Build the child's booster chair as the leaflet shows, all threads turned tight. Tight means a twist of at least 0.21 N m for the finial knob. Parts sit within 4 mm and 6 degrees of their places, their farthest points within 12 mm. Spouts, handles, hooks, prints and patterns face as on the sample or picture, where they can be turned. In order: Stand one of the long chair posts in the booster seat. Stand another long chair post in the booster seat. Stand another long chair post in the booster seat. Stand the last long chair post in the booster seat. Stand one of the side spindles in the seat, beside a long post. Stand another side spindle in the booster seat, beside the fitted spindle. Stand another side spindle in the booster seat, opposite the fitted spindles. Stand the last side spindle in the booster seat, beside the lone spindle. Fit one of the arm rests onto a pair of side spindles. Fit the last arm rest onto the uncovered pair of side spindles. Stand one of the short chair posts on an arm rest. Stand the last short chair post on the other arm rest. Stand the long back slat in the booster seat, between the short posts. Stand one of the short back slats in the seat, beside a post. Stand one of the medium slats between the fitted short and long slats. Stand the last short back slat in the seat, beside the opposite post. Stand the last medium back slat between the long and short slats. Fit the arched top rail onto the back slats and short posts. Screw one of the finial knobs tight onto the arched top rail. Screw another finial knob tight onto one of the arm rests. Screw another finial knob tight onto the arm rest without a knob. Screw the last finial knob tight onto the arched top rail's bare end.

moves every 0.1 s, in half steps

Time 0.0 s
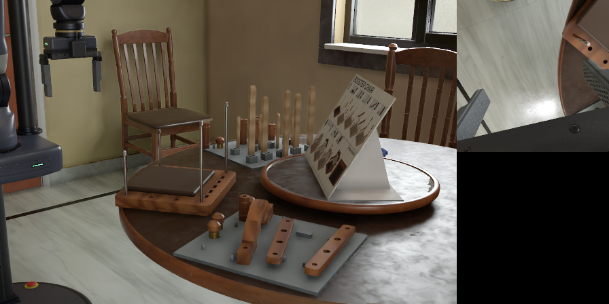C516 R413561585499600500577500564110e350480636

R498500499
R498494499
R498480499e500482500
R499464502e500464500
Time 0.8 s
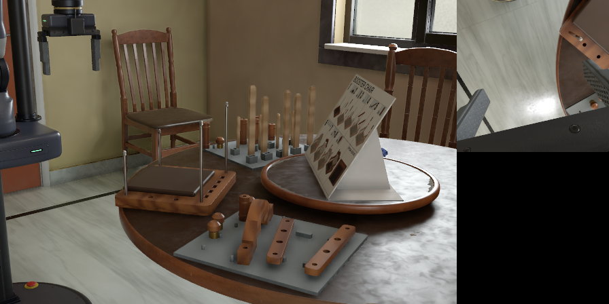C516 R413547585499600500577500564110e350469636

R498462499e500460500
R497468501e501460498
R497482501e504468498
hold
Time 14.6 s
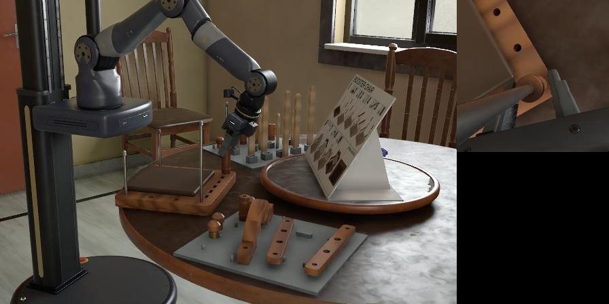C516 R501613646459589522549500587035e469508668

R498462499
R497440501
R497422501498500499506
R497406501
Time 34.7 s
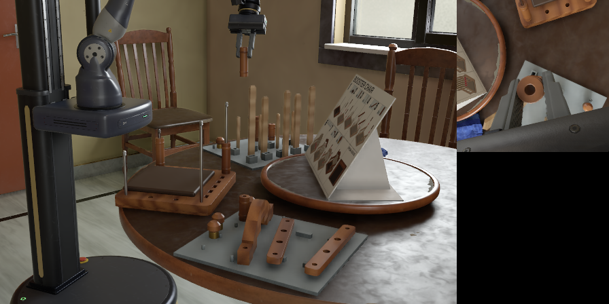C516 R514551694489589456403500524024e442469714

R472486393
R472488393
R473486392
R473486392
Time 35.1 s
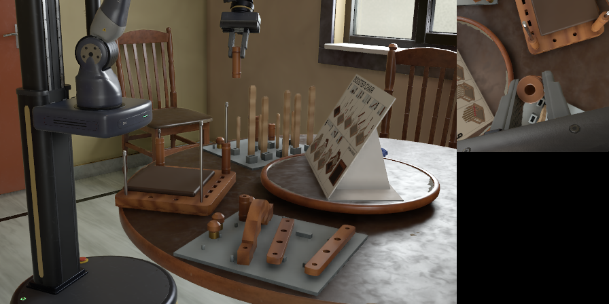C516 R508548671489589456403499524024e436466706

R474486393
R473486392
R473486392
R473486394
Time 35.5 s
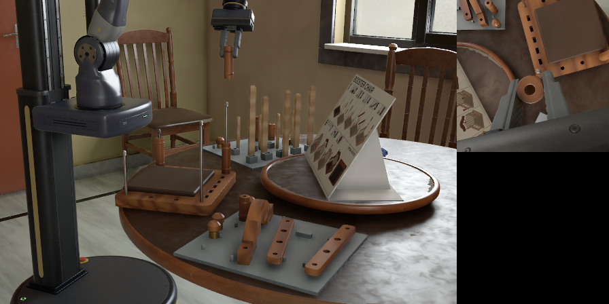C516 R502545647489589456403500524024e433466699

R472488393
R473488392
R474486393
R473486392
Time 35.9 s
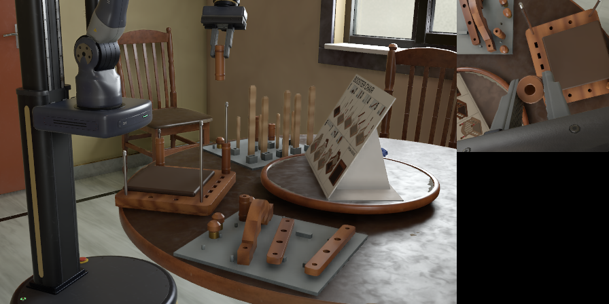C516 R497543624489589456403499524024e433467691

R473488394
R473488394
R472494396
R473510399
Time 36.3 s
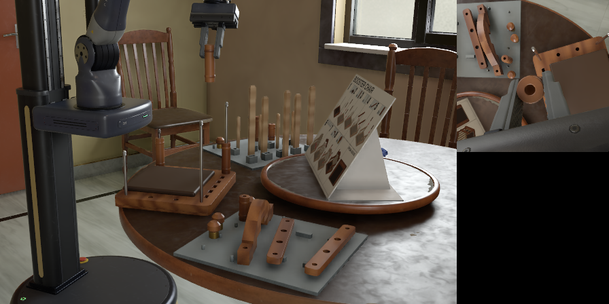C516 R491541601489589456403499524024e435471680

R477530408
R483550436
R489560460
R494552482
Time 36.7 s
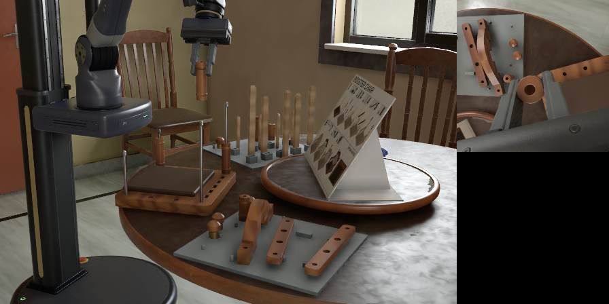C516 R487551586489589456403499524024e438477670

R496536495
R498518503
hold
hold
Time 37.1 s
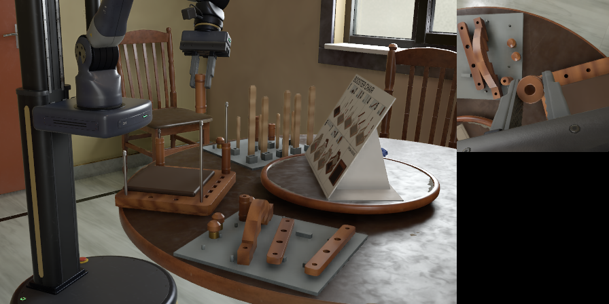C516 R487556585489589456403500524024e438478669

hold
hold
hold
R499498502
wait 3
R498510503
R498520503
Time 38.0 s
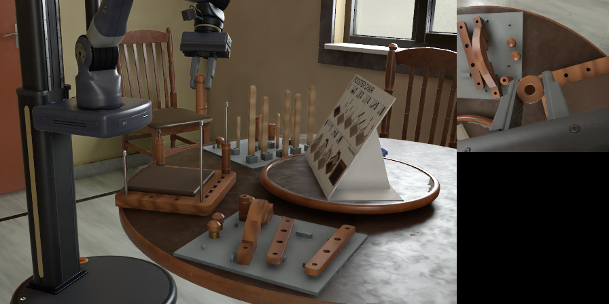C516 R487558585489589456403500524024e439478669

R499522502
R500518500
R497518501
R497520501
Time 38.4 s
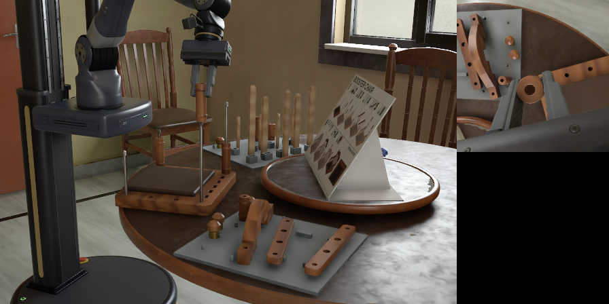C516 R487562585489589456403500524024e440479668

R497530501
R499544502
R499562502
R499576502
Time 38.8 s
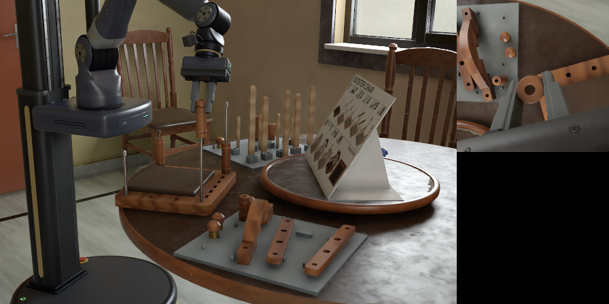C516 R487574585488589456403499524024e442482666

R497582501
R497584501
R499584502
R500580500
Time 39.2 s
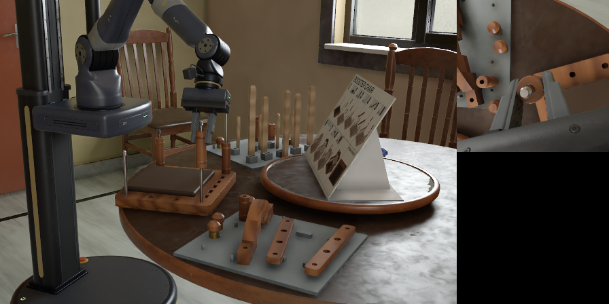C516 R487592585489589456403500524024e446489661

R499580502
R497580501
R499566502
R499550502
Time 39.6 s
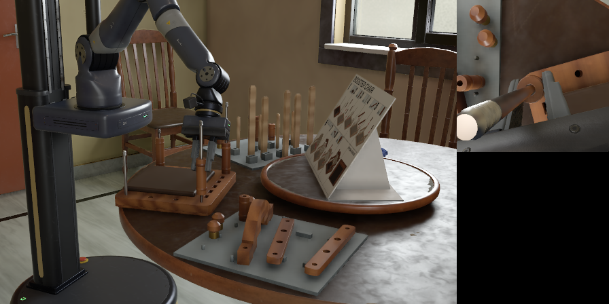C516 R487609585489589456403499524024e451498656

R499534502
R497524501
R497510501
hold
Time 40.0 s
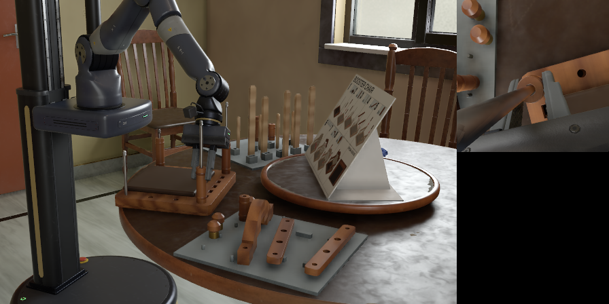C516 R487613585489589456403500524024e453501654

R499500502
hold
R499500502500500500511
hold
hold
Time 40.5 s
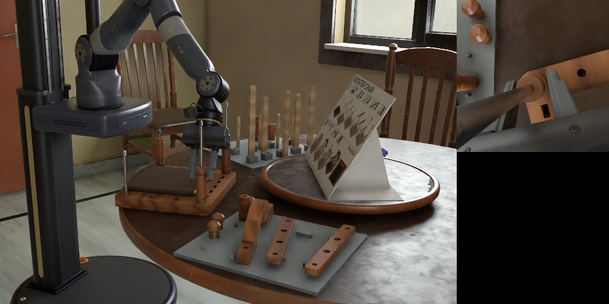C516 R487613585488589456403499524035e453501655

hold
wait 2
R498480499
R498460499
R499440502
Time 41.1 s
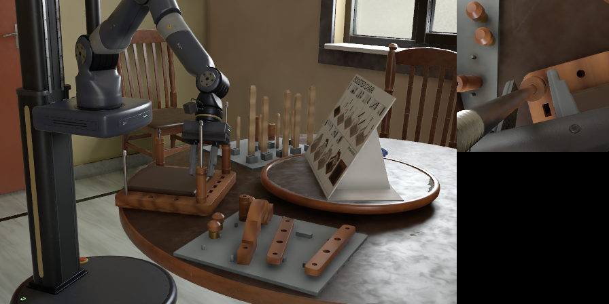C516 R487609585489589456403500524035e452499656

R499422502500500500506
R499404502
R500396504
R501392517503502499500
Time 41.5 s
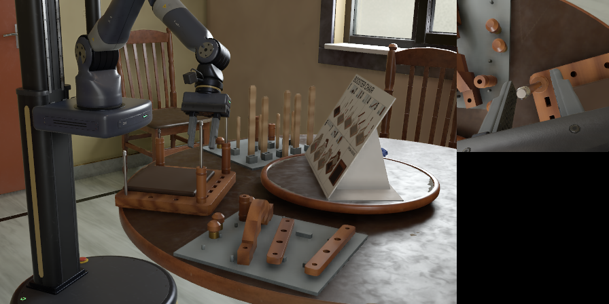C516 R488590586489589456403500524041e446489661

R505398534
R511416558503502499500
R518434581506504499500
R523458596508504498500
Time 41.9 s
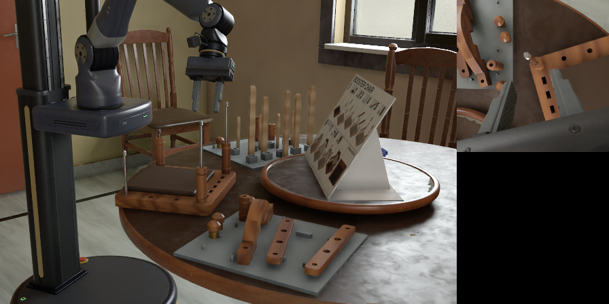C516 R490571598489590458403500526041e442478672

R523480603508504498500
R525492609508506498500
R524496611509506496500
R525498609511504497500
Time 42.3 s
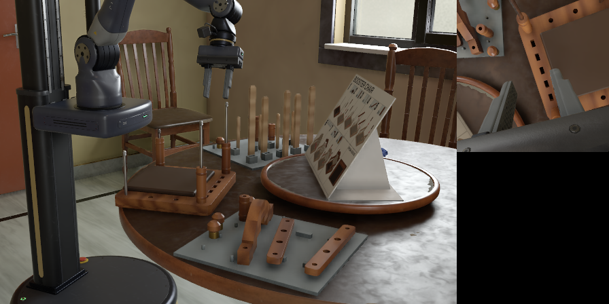C516 R496568621489593464404500530041e441473683

R525496609510504499500
R525496609508506498500
R525496609509506496500
R525496609509504496500
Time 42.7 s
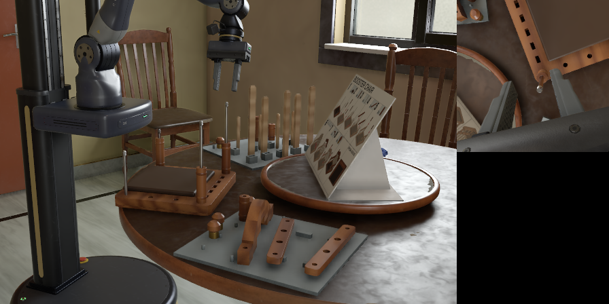C516 R502568644489595470406500533041e441470692

R525498609509504496500
R526496607509504496500
R525496609509504496500
R525496609509506496500
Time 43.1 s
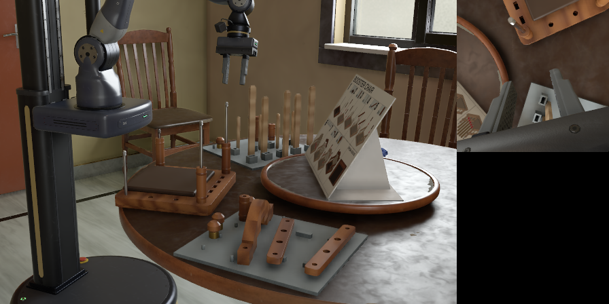C516 R507567668491597476407500536041e441469700

R523496608509506496500
R524496606509504496500
R526496607509504496500
R526496607509504496500
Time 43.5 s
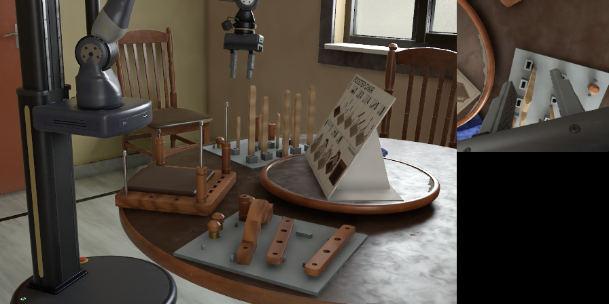C516 R513566692493598482408500539041e443469707

R524496606509504496500
R524496606509506496500
R526496607509506496500
R526496607509504496500
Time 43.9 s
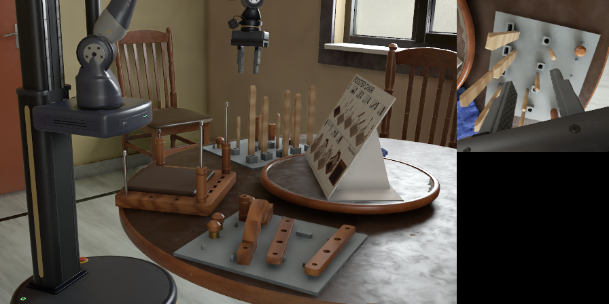C516 R519566716495599489410500543041e446471715

R524496606509504496500
R524496606509504496500
R525500605508504495500
R523514603508504495500
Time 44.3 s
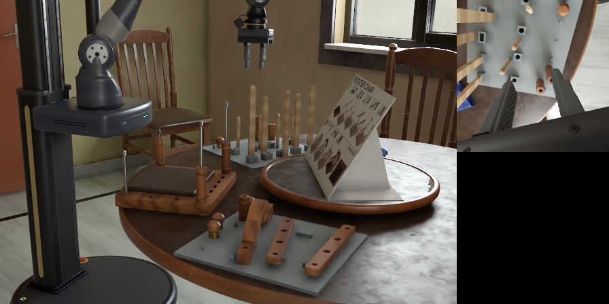C516 R525565739497600494411500546041e451475723

R521534595508504495500
R517562576507504497500
R513582555507504497500
R506596529
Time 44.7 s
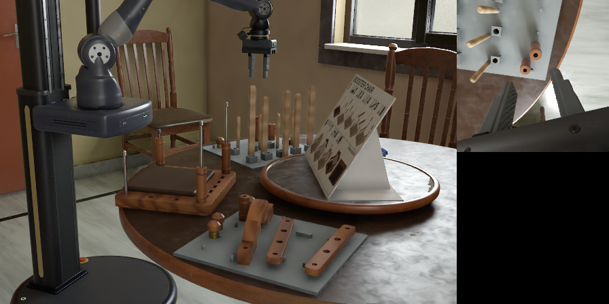C516 R529578757499600499413500549041e458483731

R502604513
R499596502
R498584499
R498560496
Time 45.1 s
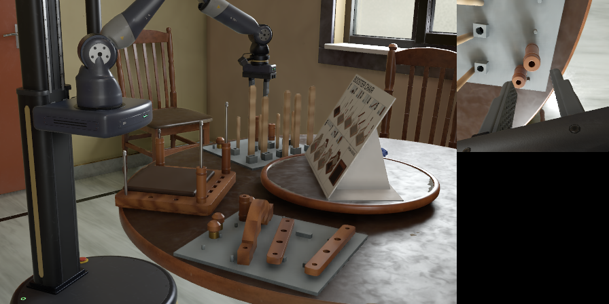C516 R530599758499600499413500549041e465491735

R498536496
R498514499
hold
hold
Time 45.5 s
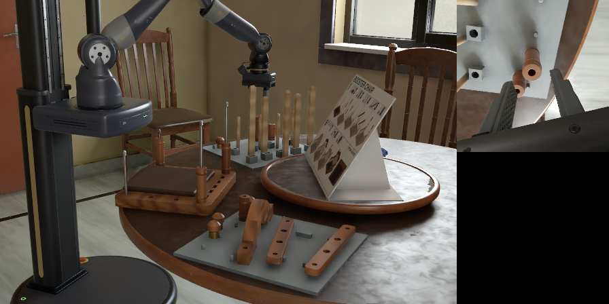C516 R530604758500600499413500549041e467494735

hold
hold
hold
R498498496
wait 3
R498516499
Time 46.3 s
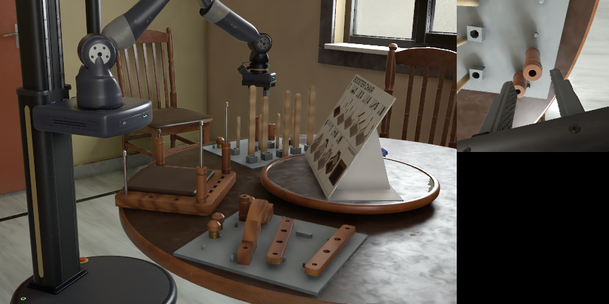C516 R530604758500600499413500549041e467493735

R498534499
R498548499
R498550499
R498544499
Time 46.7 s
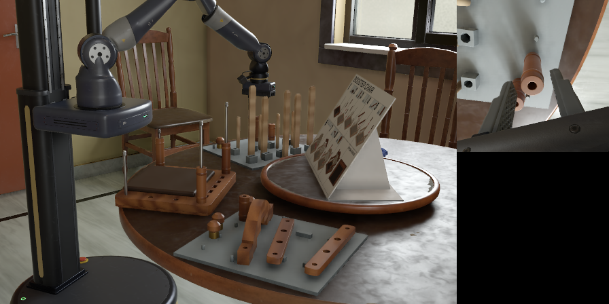C516 R530614758500600499413500549041e471499736

R498532499
R498516499
hold
hold
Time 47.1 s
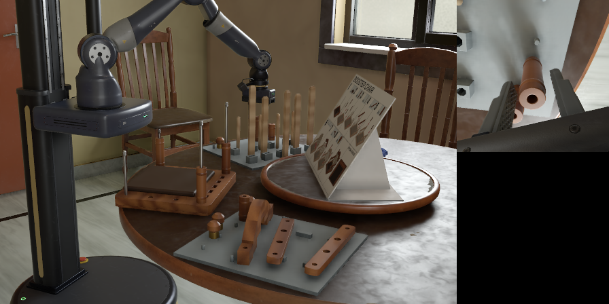C516 R530618758500600499413500549041e472501737

R498498499500500500460
hold
hold
hold
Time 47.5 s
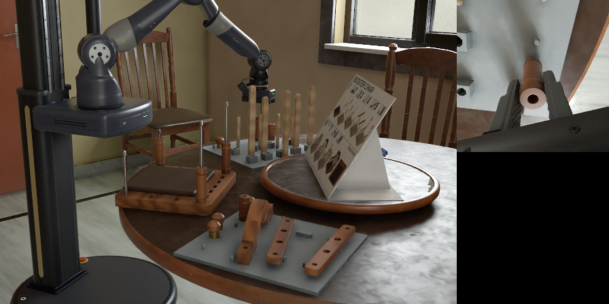C516 R530618758499600499413500549026e472501737

hold
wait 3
R498482499
R498462499
R497440498
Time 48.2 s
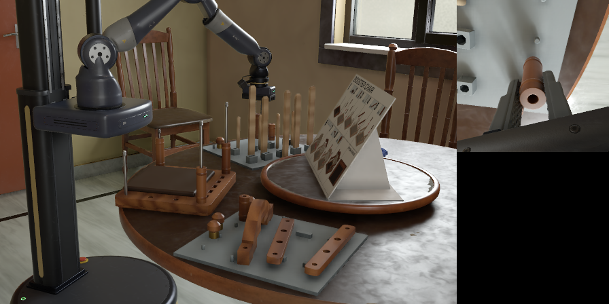C516 R530615758499600499413500549026e471499736

R497424498
R495408492
R491400485
R480402467
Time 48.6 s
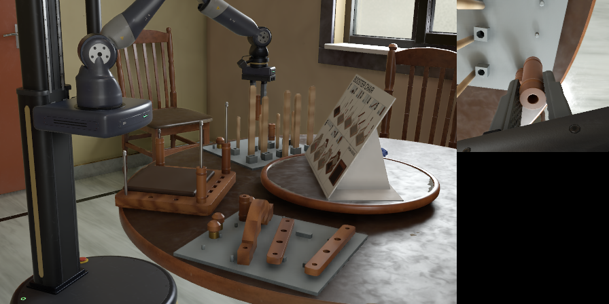C516 R529596756500600499413500549026e464489733

R469414448
R459438430
R453462417
R448478409
